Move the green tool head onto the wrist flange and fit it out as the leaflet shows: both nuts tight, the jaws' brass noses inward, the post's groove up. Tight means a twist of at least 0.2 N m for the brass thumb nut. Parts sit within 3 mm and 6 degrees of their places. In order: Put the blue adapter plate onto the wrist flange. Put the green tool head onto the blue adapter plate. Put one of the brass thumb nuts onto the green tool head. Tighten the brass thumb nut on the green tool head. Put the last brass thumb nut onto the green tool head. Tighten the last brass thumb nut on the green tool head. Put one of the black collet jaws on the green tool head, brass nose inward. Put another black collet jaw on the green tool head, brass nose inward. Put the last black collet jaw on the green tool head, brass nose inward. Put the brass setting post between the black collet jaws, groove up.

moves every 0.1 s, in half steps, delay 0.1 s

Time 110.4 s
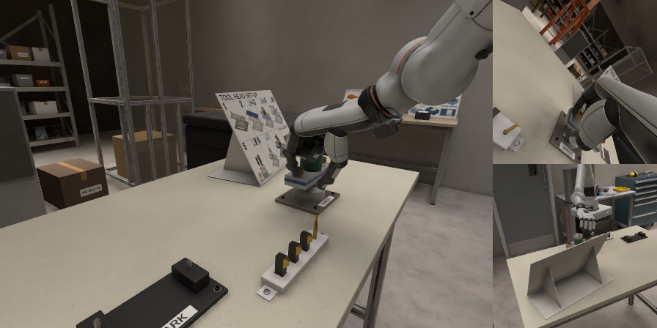C517 R534547389497594535420476555024t521532676i523594677m509562605r486557594l470556584e582424279

R521496533i497508501
R529498521
R531498507i499499499
R531496496i500497499
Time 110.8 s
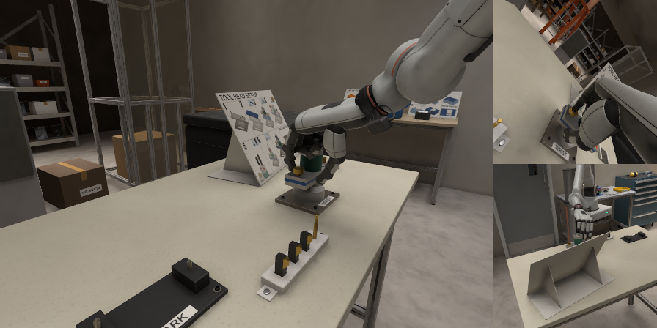C517 R537547396497594535420476555031t521532676i520607679m509562605r486557594l470556584e583426282

R529498483i500494499
R521500473i501493500
R508500467i502491500
R495500461i502490499
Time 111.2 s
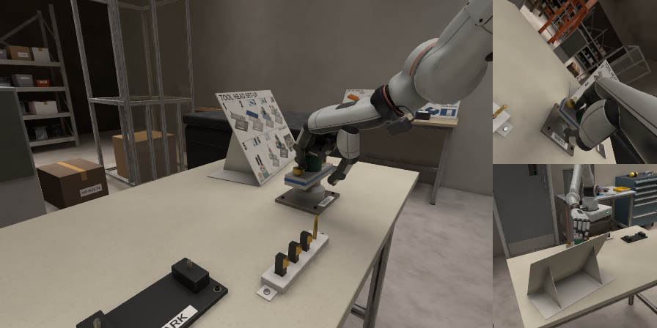C517 R543546394496593536421476556032t521532676i519608678m509562605r486557594l470556584e585424280

R478502464i502493499
R467504470i502497500
R467502489
R469500502i500502501
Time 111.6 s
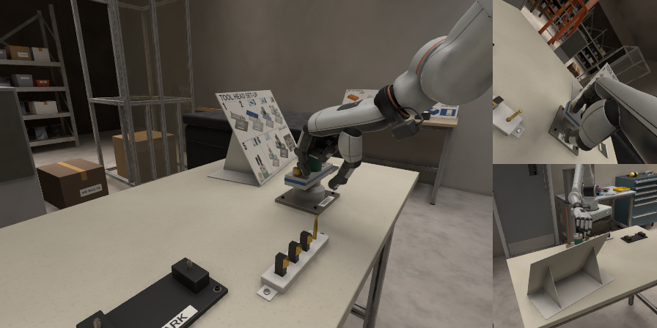C517 R540546388497593536421476556026t521532676i522596677m509562605r486557594l470556584e585423276

R471498514i499506501
R479500524i499509501
R492500533i498511501
R506498535i497511501
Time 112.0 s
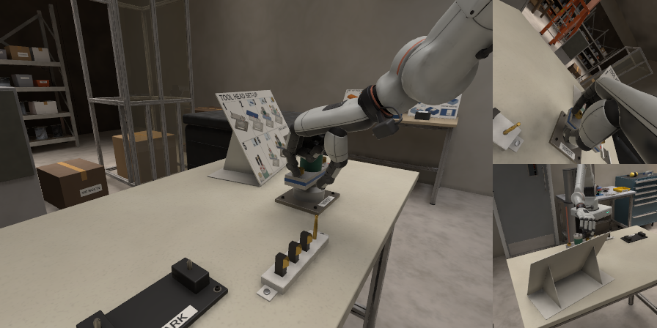C517 R534547389497594535420476555024t521532676i523594677m509562605r486557594l470556584e582424278

R511496526i497507501
hold
Ri499498500
Ri500496499
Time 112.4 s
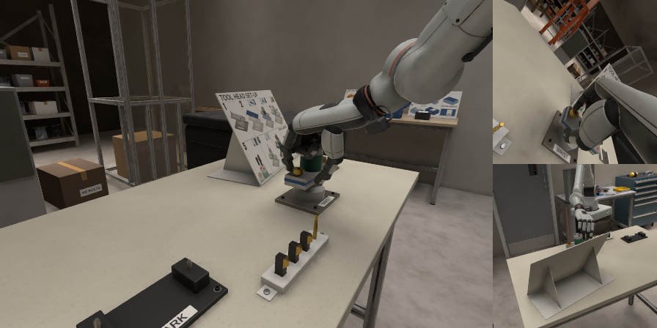C517 R535547395497594535420476555031t521532676i521606679m509562605r486557594l470556584e582425282

R501498499i501495499
R510498504i501495499
R522498509i501494500
R529498504
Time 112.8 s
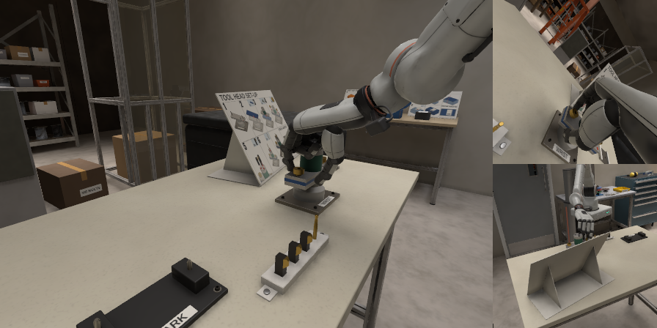C517 R536546395497593535420476556030t521532676i521605678m509562605r486557594l470556584e583426282

R532498497i500492499
R530498484
R524498473i501490499
R512498465i502490499
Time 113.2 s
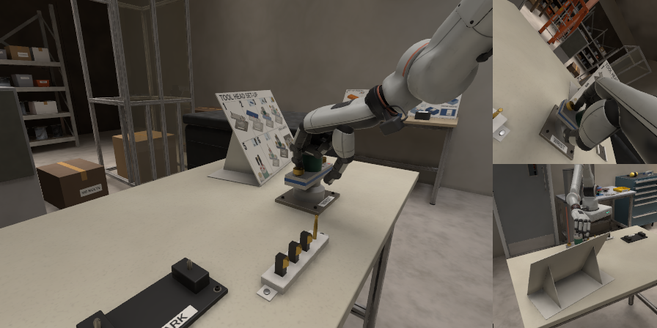C517 R542546396497593536421476556030t521532676i520605678m509562605r486557594l470556584e585425282

R498500463i502491499
R486502468
R478502477i500501500
R472498486i500504500
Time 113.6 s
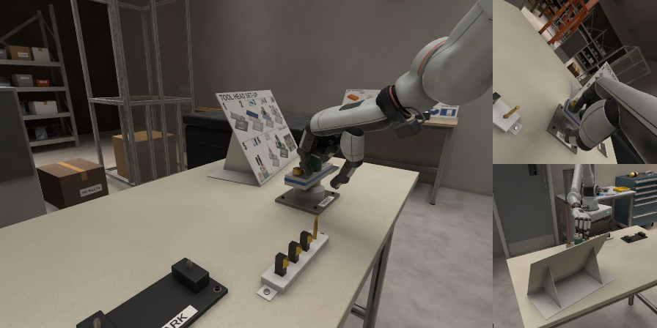C517 R542546389496593536421476556025t521532676i522596677m509562605r486557594l470556584e585423277

R470498494i499506501
R472498507i499508501
R477498520i499510502
R486498528i498511502
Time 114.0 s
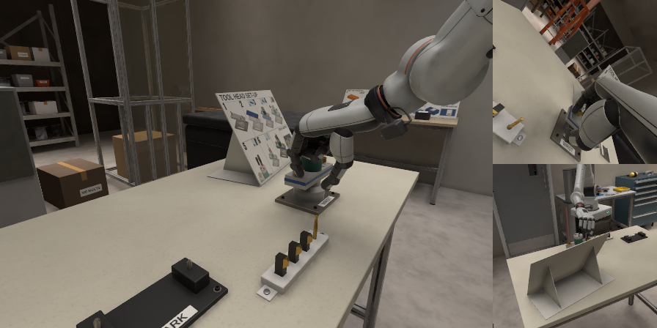C517 R536546388497593535420476556025t521532676i523594677m509562605r486557594l470556584e583423277

R498498536i497512502
R511498532
R521498524
R528496514i499499500
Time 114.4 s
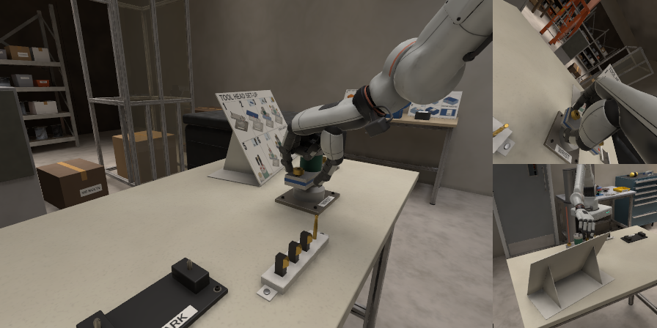C517 R535547394497594535420476555031t521532676i521606679m509562605r486557594l470556584e582425281

R531496504i500497499
R531496493i500496499
R525498482i500495499
R517500472i501492499
